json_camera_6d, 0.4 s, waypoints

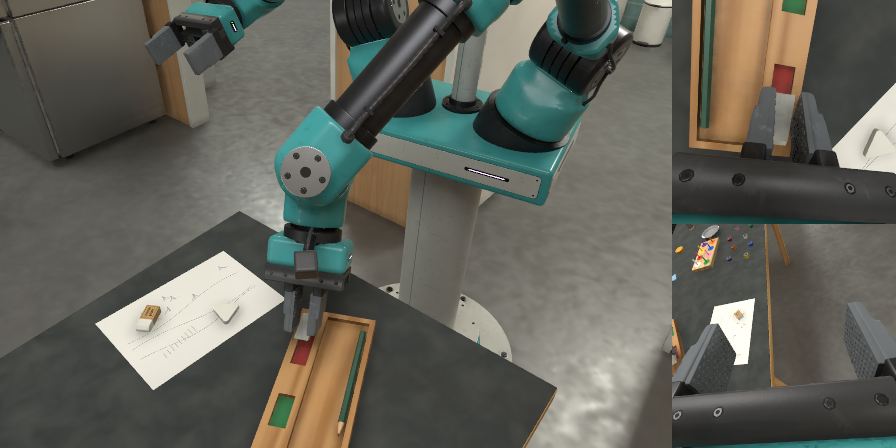R -245 -258 823, -59 71 -39, -75 -31 58, 94. L -40 118 662, -11 98 16, -97 -14 18, 17. Camera 549, 0 -79 -61
{"right": {"position": [-0.245, -0.258, 0.823], "rotation": [-0.289, -0.638, -0.714, -0.753, -0.308, 0.581], "gripper": 0.094}, "left": {"position": [-0.040, 0.118, 0.662], "rotation": [-0.196, 0.133, -0.972, -0.975, -0.136, 0.178], "gripper": 0.017}}

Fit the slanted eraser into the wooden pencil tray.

{"right": {"position": [-0.245, -0.258, 0.823], "rotation": [-0.289, -0.638, -0.714, -0.753, -0.309, 0.581], "gripper": 0.094}, "left": {"position": [-0.043, 0.133, 0.648], "rotation": [-0.195, 0.134, -0.972, -0.975, -0.135, 0.177], "gripper": 0.015}}
